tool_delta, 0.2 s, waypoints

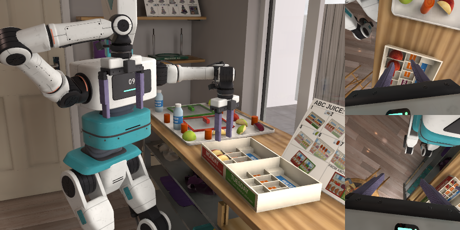R -154 296 1035, 0 100 0, 66 0 75, 128. L 213 494 1322, 0 100 -1, 74 0 67, 58. Base. Camera 1394, 0 29 96, 100 0 0

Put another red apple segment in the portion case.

R500500500500500500500 L527541495500501466500 B500500500
